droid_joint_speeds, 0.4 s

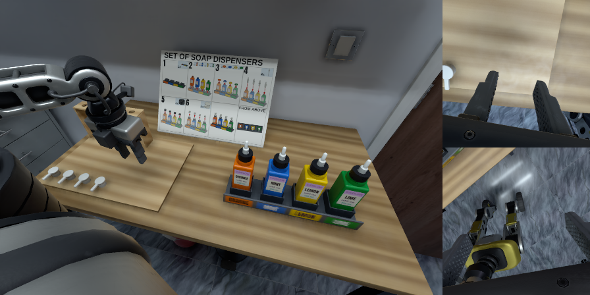R joints 149 47 -103 102 137 -112 59, 309 -211 444, 0 0 -100, 0 -100 0, 110. L joints 89 113 -91 132 -95 83 -144, 250 437 132, 10 4 -99, 28 -96 -1, 42. Torso joints 484. Base. Head 37 42. Camera 106 50 474, 59 45 -67, 60 -80 0

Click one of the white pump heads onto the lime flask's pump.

[0.00, 0.00, 0.00, 0.01, 0.00, 0.01, 0.00, 0.00, -0.03, 0.54, -0.42, -0.28, -0.22, -0.52, -0.40, 0.61, 0.004, 0.000, 0.000, 0.000, 0.00, 0.00]
